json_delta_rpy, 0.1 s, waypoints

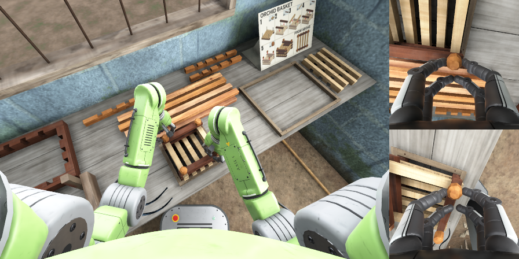R 356 -83 913, 0 0 -100, -66 -76 0, 25, tips 18 -19 147, 18 22 147, -18 11 144, -18 -9 144. L 440 134 911, 0 1 -100, -60 80 1, 24, tips 19 20 146, 18 -20 147, -18 -6 142, -18 7 142. Base. Head 0 62. Camera 97 0 1600, 47 0 -88, 0 -100 0

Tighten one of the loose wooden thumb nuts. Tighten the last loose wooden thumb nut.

{"right": {"position": {"x": 8.0, "y": 5.3, "z": -0.1}, "rotation": {"roll": 0.0, "pitch": 0.1, "yaw": -27.5}, "grip": 0.08, "thumb": {"thumb_x": 0.0, "thumb_y": 6.3, "thumb_z": -2.2}, "index": {"index_x": 0.0, "index_y": -9.0, "index_z": -3.0}, "middle": {"middle_x": 0.0, "middle_y": 2.3, "middle_z": 0.6}, "ring": {"ring_x": 0.0, "ring_y": -2.5, "ring_z": 0.3}}, "left": {"position": {"x": 3.4, "y": -7.3, "z": -0.1}, "rotation": {"roll": -0.5, "pitch": -0.1, "yaw": -27.5}, "grip": 0.08, "thumb": {"thumb_x": 0.0, "thumb_y": -10.1, "thumb_z": -3.1}, "index": {"index_x": 1.0, "index_y": 15.0, "index_z": -5.0}, "middle": {"middle_x": 0.0, "middle_y": 0.0, "middle_z": 1.0}, "ring": {"ring_x": 0.0, "ring_y": 0.0, "ring_z": 1.0}}, "base": {"forward": 0.2, "left": 0.3, "turn_left": 0.0}, "head": {"pan": 0.0, "tilt": -0.1}}
